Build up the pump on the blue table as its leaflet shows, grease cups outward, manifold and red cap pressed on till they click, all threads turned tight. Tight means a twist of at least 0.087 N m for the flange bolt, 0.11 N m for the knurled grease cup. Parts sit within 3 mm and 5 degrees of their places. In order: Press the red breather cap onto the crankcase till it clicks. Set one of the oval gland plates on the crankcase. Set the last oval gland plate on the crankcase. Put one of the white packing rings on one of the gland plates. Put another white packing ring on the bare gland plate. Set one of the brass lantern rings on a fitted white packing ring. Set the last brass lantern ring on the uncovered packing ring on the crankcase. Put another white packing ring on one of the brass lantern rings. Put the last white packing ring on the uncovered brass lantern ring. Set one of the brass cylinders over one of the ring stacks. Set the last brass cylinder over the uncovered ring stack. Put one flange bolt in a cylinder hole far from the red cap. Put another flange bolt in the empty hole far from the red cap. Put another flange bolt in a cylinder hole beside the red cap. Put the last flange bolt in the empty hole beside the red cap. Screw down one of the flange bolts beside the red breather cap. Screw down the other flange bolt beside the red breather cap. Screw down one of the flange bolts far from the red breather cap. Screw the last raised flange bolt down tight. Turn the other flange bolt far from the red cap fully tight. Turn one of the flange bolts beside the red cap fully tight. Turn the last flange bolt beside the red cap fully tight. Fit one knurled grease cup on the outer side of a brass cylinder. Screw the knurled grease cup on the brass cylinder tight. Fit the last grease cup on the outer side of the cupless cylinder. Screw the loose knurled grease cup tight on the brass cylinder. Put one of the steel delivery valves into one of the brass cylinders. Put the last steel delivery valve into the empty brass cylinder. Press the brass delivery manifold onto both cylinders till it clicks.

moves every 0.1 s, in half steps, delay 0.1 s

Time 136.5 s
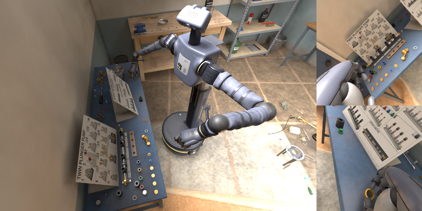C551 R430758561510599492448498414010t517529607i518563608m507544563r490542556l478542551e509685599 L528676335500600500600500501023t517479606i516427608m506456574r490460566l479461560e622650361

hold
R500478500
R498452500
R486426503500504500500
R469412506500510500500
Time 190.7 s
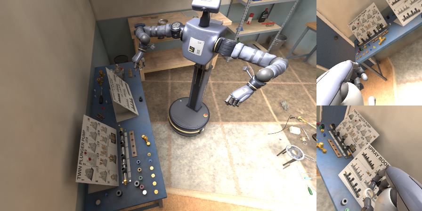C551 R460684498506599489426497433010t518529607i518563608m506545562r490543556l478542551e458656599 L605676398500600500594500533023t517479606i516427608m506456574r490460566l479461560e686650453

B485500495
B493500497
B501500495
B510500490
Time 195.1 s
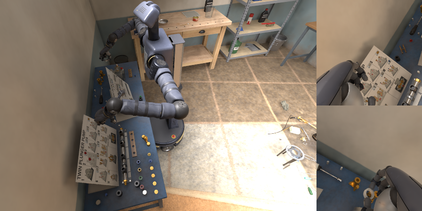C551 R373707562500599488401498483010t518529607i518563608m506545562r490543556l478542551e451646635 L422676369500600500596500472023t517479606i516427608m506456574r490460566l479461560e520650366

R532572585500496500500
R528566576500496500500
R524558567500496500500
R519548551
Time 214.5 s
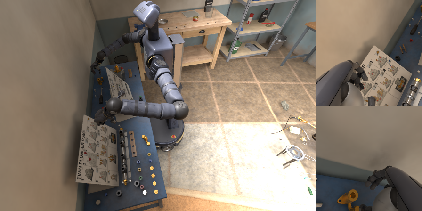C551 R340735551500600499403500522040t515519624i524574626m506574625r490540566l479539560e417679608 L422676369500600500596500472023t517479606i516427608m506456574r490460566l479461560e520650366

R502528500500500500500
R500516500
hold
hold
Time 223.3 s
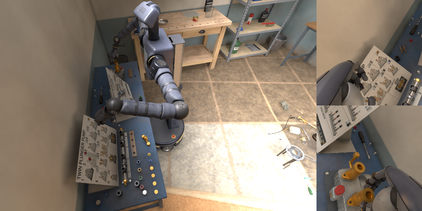C551 R382728587500600501445501416024t514527624i524565626m506566625r490543556l478542551e456642636 L422676369500600500596500472023t517479606i516427608m506456574r490460566l479461560e520650366

hold
R500500500502502500500
hold
hold
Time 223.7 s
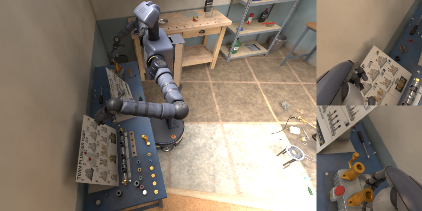C551 R382728587501600501444502417024t514527624i524565626m506566625r490543556l478542551e456642636 L422676369500600500596500472023t517479606i516427608m506456574r490460566l479461560e520650366

R500504502500500500500t503523492i498487496m500490496
Rt501508498i499496499m500496499
Rt500499500i500501500m500501500
R500502500t500498500i500502500m500502500
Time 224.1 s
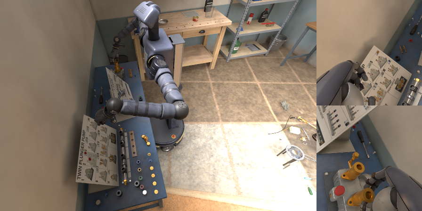C551 R382729587501600501444501417027t514525624i524567626m506567625r490543556l478542551e456642636 L422676369500600500596500472023t517479606i516427608m506456574r490460566l479461560e520650366

Rt500497500i500503500m500503500
Rt500497500i500504500m500504500
Rt501495500i500507500m500507500r500498503l501498502
Rt501497500i500505500m500504500r501497504l501497503
Rr500498506l501498505
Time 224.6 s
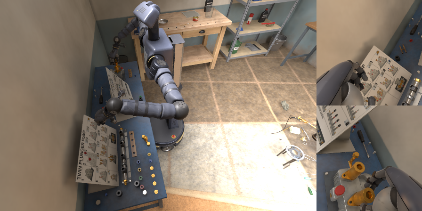C551 R382729587501600501444502417037t515521624i524573626m506573625r490542558l478541552e456642636 L422676369500600500596500472023t517479606i516427608m506456574r490460566l479461560e520650366

hold
R500498500r500500503l500500502
R500482500i500499500r500500502l500500502
R500466502r500500502
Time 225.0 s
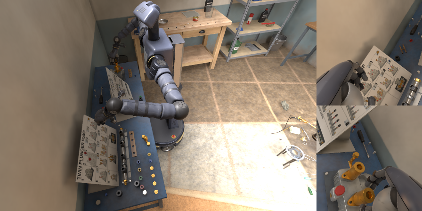C551 R382728587501600501444502417039t515520624i524574626m506574625r490540563l479539556e457642636 L422676369500600500596500472023t517479606i516427608m506456574r490460566l479461560e520650366

R502464502r500500502
R500470500r500500502l500500502
R500484500r500500502
R500494500
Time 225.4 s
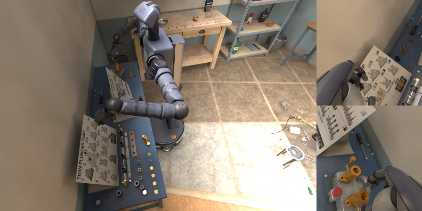C551 R382721587501600501444502417039t515520624i524573626m506574625r490540565l478539559e459640636 L422676369500600500596500472023t517479606i516427608m506456574r490460566l479461560e520650366

hold
Rl501500500
R500500500
Rt500497501i499505501m500495498
Rt500487502i497516502m499483487
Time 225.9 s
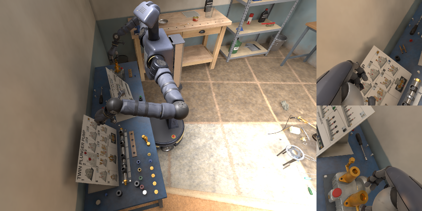C551 R382721587501600501444502417039t515519625i524574626m506573625r490540566l479539559e459639636 L422676369500600500596500472023t517479606i516427608m506456574r490460566l479461560e520650366

Rt500476501i494526500m499471467
Rt500473498i493526497m500477458
Rt500481497i494516496m501489465
Rm501497485
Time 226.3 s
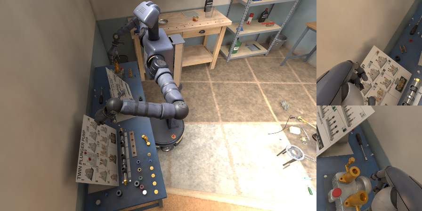C551 R382721587501600501444502417067t515491624i517603625m506544582r490540566l479539559e459640636 L422676369500600500596500472023t517479606i516427608m506456574r490460566l479461560e520650366

Rm500499494
Rm500500497
R500498500
R494484499500496500500
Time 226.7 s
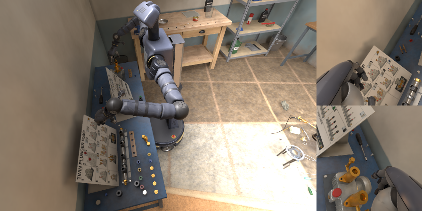C551 R382721587501600501444502417071t515488623i515605624m506544575r490540566l479539559e459639636 L422676369500600500596500472023t517479606i516427608m506456574r490460566l479461560e520650366

R483470495500492500500
R457470488500478500500
R429476482500464500500
R418484478500460500500
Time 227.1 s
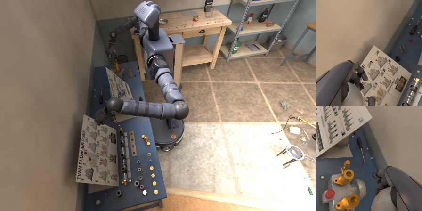C551 R374715585501600501457502410071t515488623i515605624m506544575r490540566l479539559e451646635 L422676369500600500596500472023t517479606i516427608m506456574r490460566l479461560e520650366

R420490480500462500500
R435492483500468500500
R450492486500474500500e436530468
R465494491500482502500
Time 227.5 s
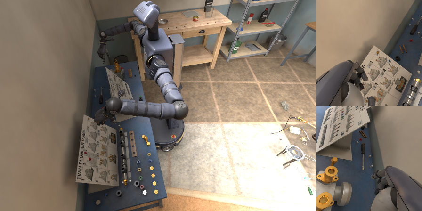C551 R360714581501600501480501402071t515488623i515605624m506544575r490540566l479539559e435657628 L422676369500600500596500472023t517479606i516427608m506456574r490460566l479461560e520650366

R476496493500488502500
R487500497502494500500
hold
hold
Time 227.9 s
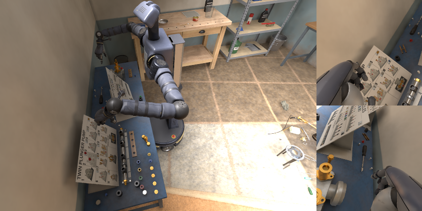C551 R356713580500600502486502401071t515488623i515605624m506544575r490540566l479539559e431658626 L422676369500600500596500472023t517479606i516427608m506456574r490460566l479461560e520650366

hold
hold
Re502510500
Re502520498
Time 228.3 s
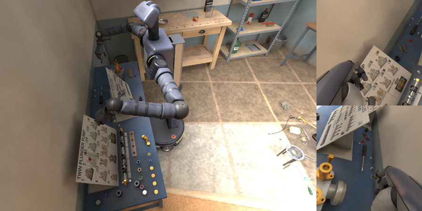C551 R356713580500600502486502401071t515488623i515605624m506544575r490540566l479539559e431659626 L422676369500600500596500472023t517479606i516427608m506456574r490460566l479461560e520650366

Re504524497
Re501524496
Re501528494
Re503530493
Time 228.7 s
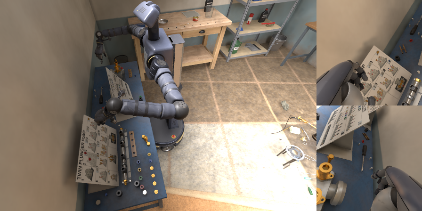C551 R356713580500600502486502401071t515488623i515605624m506544575r490540566l479539559e431664625 L422676369500600500596500472023t517479606i516427608m506456574r490460566l479461560e520650366

Re500532492
Re500534490
Re500534488
hold
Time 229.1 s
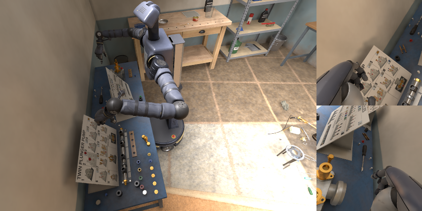C551 R356713580500600502486502401071t515488623i515605624m506544575r490540566l479539559e431671623 L422676369500600500596500472023t517479606i516427608m506456574r490460566l479461560e520650366

hold
hold
R513494495498504498500t500509501i500495501
R529492490497510495500t500516501i500489502
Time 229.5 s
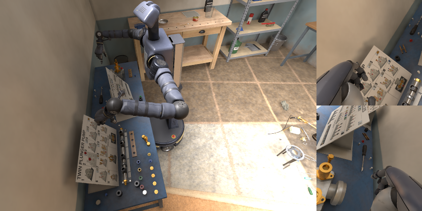C551 R357713580501600501485501401069t515490623i515604624m506544575r490540566l479539559e432671623 L422676369500600500596500472023t517479606i516427608m506456574r490460566l479461560e520650366

R544492485494516493500t500515498i500488501
R553496479492520491500t500512493i500487495
R551498481494520491500t501512485i500489490
R543500483494518493500t501510485i501487483
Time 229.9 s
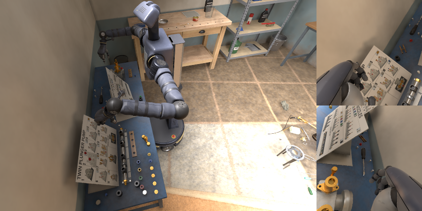C551 R367712576506600497472499404040t515510617i515586621m506544575r490540566l479539559e441665629 L422676369500600500596500472023t517479606i516427608m506456574r490460566l479461560e520650366

R532500487495514495500t501511489i501490487
R521500492495510497500t501512495i501490492
R509500496t501510498i501490498
R504500499t501510500i501488500
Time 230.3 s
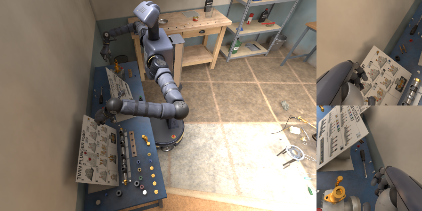C551 R372712574508599494464497407019t517524606i517572608m506544575r490540566l479539559e445658632 L422676369500600500596500472023t517479606i516427608m506456574r490460566l479461560e520650366

Ri501495500
Ri501495500
Rt500496499i501495498m500500499r500500499
Rt500498500i500498500m500500499r500499500 B500500497
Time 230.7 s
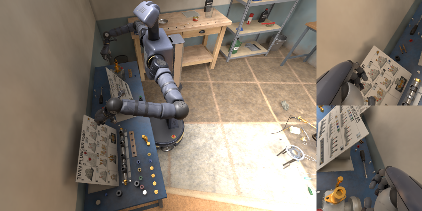C551 R372712574508599493464497407009t517529607i518564607m506544574r490540566l479539559e445658632 L422676369500600500596500472023t517479606i516427608m506456574r490460566l479461560e520650366

Rt500501500m501500500r500499500 B500500485
Rm500500501r500500501 B500500467
R501502504t500504498i501495498m500500499r500501499l500500499 L496500503 B500500450
Rt500500499i500499500m499500500r500501500l500500501 L497498505 B500500441
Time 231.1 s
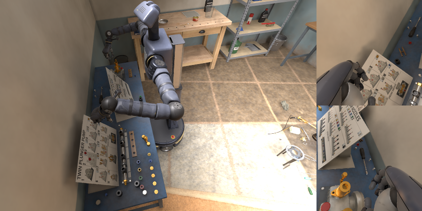C551 R379712584508599493457497410008t517530606i518563607m506543574r490540566l479539559e457658636 L411676375500600500593501464023t517479606i516427608m506456574r490460566l479461560e508650365

Rt501500500i500501500 B500500438
Rt500499501m500500501l500500501 B500500443
B500500455
B500500473
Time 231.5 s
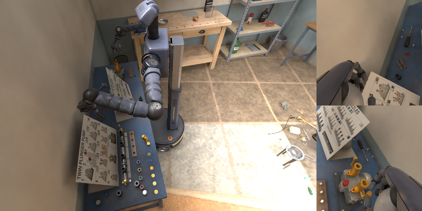C551 R394712604506599491442497418008t518530606i518564607m506543574r490540566l479539560e479657642 L391676393500600500586500449023t517479606i516427608m506456574r490460566l479461560e485650365

hold
R497498496 L501502496
hold
L502500500
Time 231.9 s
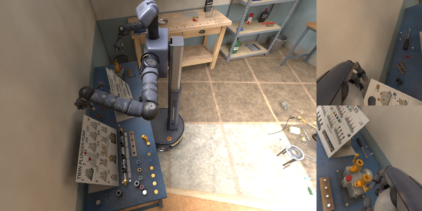C551 R395712605506599491441497419008t518530606i518564607m506543574r490540566l479539560e481658642 L389676394500600500585500448023t517479606i516427608m506456574r490460566l479461560e483650365

hold
hold
hold
hold
R507516494498504498500
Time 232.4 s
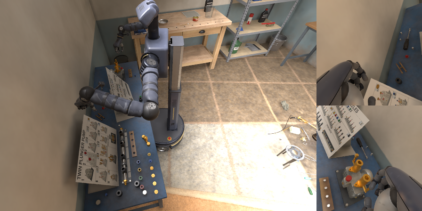C551 R395712605506599491441497419008t518530606i518564607m506543574r490540566l479539560e481658642 L389676394500600500585500448023t517479606i516427608m506456574r490460566l479461560e483650366

R514538491498506498500
R525564485495510497500
R532582479493514497500
R536594476493518497500
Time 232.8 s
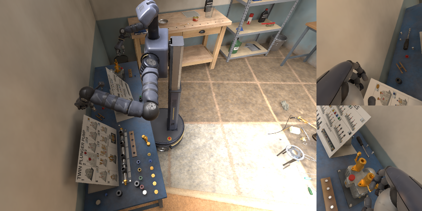C551 R399722602508599488437496423008t518530606i518564607m506543574r490540566l479539560e484656642 L389676394500600500585500448023t517479606i516427608m506456574r490460566l479461560e483650365

R537596474493518497500
R534588477493516497500
R529576480493514497500
R521562485496510499500
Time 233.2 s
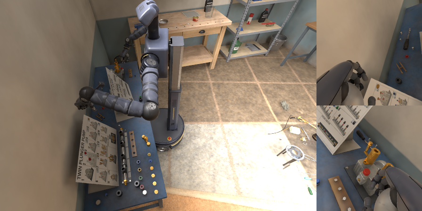C551 R406741597508598482427494431008t518530606i518564607m506543574r490541566l479539560e486660642 L389676394500600500585500448023t517479606i516427608m506456574r490460566l479461560e483650366

R518552490496508499500
R509538496
R504528497
hold
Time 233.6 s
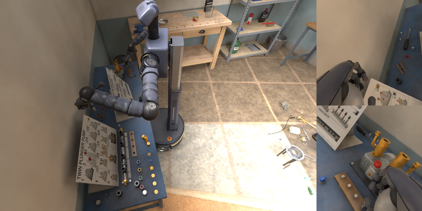C551 R409751595508598479424493435008t518530606i518564607m506543574r490540566l479539560e486665641 L389676394500600500585500448023t517479606i516427608m506456574r490460566l479461560e483650365

R500504500
hold
R500500500
R502502498
R508512488
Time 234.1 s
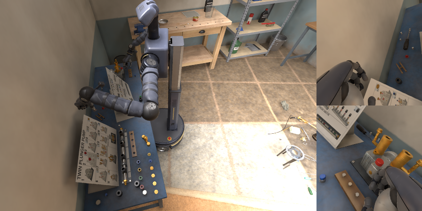C551 R409752595508598480424493435008t518530606i518564607m506543574r490541566l479539560e486666641 L389676394500600500585500448023t517479606i516427608m506456574r490460566l479461560e483650365

R512524479
R512536477
R507542484
R505538493
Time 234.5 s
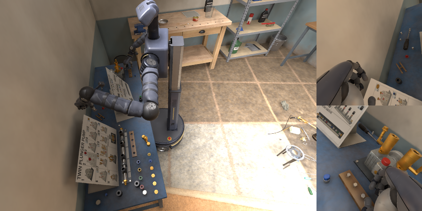C551 R411758591508598480424493435008t518530606i518564607m506543574r490541566l479539560e487671639 L389676394500600500585500448023t517479606i516427608m506456574r490460566l479461560e483650365

R502526498
R500514500
hold
hold
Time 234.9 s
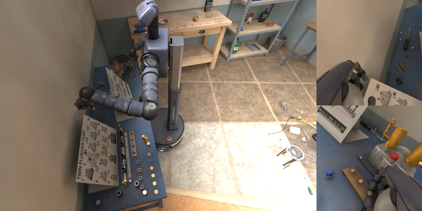C551 R412763590508598480424493435008t518530606i518564607m506543574r490541566l479539560e487675638 L389676394500600500585500448023t517479606i516427608m506456574r490460566l479461560e483650365

hold
Rt500504500i500496500
Rt500505500
Ri500495500
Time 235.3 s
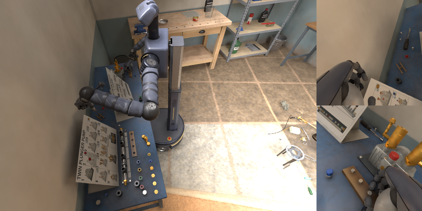C551 R412763591508598480424493435004t518533606i518561608m506543574r490541566l479539560e487674638 L389676394500600500585500448023t517479606i516427608m506456574r490460566l479461560e483650365

Ri501495500
Ri501495500
Rt500501500i501495500
Rt500499499i500499499l500500499
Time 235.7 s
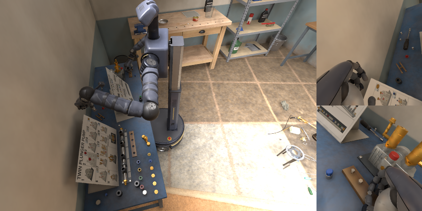C551 R412763590508598480424493435000t518535606i519557608m506543574r490541566l479539560e487675638 L389676394500600500585500448023t517479606i516427608m506456574r490460566l479461560e483650365

Rt500502498i500497497m500500497r500500497l500500498
Rt501505497i501495496l501500497
Rt501504498i501497498m500500497r500500497
Rt500503500i500498500m500500497r500500497l501501497
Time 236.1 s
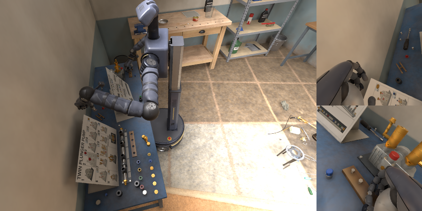C551 R412763591508598480424493435000t518535605i519556607m506543571r490540563l479539557e487675638 L389676394500600500585500448023t517479606i516427608m506456574r490460566l479461560e483650365

Rt500502500m500500497r500500497
Rm500500497r500500497l500500498
R500496500m500500497r500501498l500501498
R500482500t500503499i500497499r500501498
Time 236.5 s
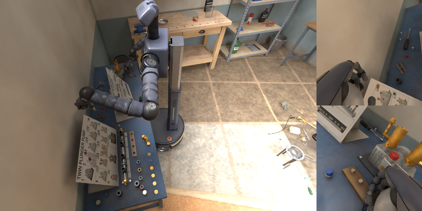C551 R412763590508598480424493435000t518535606i519557608m506544568r490541560l479540554e487674638 L389676394500600500585500448023t517479606i516427608m506456574r490460566l479461560e483650365

R500466500
R500464500
R502472500
R502484500
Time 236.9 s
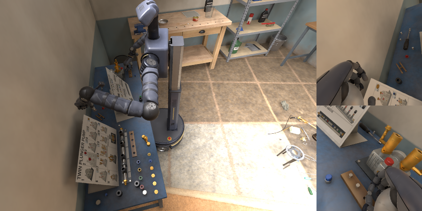C551 R412756590508598480424493435000t518535606i518556608m506544567r490541559l479541554e487669640 L389676394500600500585500448023t517479606i516427608m506456574r490460566l479461560e483650365

hold
hold
hold
R498480500500494500500
R498454498500484500500
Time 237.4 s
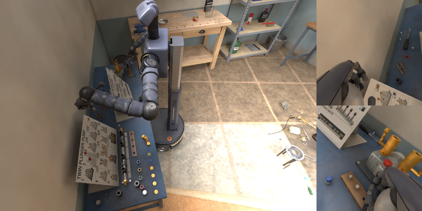C551 R412755590508598480424493435000t518535606i518556608m506544567r490541559l479541554e487667640 L389676394500600500585500448023t517479606i516427608m506456574r490460566l479461560e483650365

R491424496500472500500
R484404491500464500500
R465392481500460500500i501496498m500501499
R449392470500456498500t501504499r500501499l500500499e450550486
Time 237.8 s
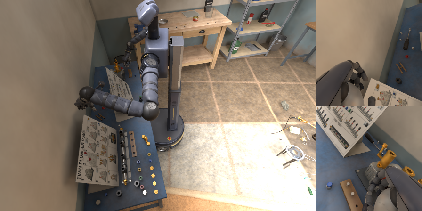C551 R409738589512598482440493420000t518535606i518556608m506544566r490541559l479541554e484664641 L389676394500600500585500448023t517479606i516427608m506456574r490460566l479461560e483650365

R433400461500454498500t501505498i501495497m500501498r500501498e414576471
R421412453500452498500i501495497m500500498l500501498
R411436443500452498500t501506498i501494497m500500498r499501498
R405460434500452500500t501505498
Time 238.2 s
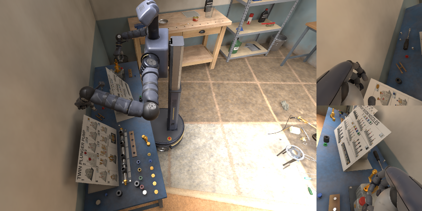C551 R395718581518598487470492405000t518536606i519556608m506545564r490542557l478541552e461680632 L390676394500600500585500448023t517479606i516427608m506456574r490460566l479461560e483650365

R410496431500448500500t501506497
R424528436502446500500i501494497
R463558459502452500500m500501499
R499574486500462502500
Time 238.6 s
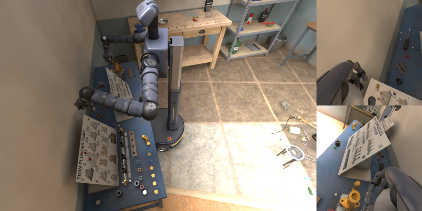C551 R377719567522597494508493401000t518536606i519556608m506545563r490543556l478542551e435685613 L389676394500600500585500448023t517479606i516427608m506456574r490460566l479461560e483650365

R519574502500474502500
R517560505500482502500t500504499i501495498
R511544502t500502499i500497498m500499501
R504530499500496500500m500499502r500500501l500499501
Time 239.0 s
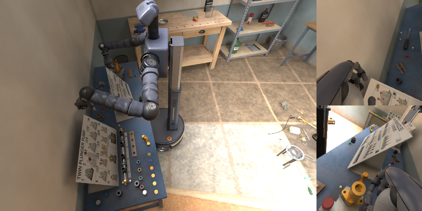C551 R380734567522598499526493404000t518536606i519556608m506545563r490543556l478542551e435689610 L390676394500600500585500448023t517479606i516427608m506456574r490460566l479461560e483650365

R500516500
Ri501497499m500500502r500499502
hold
hold
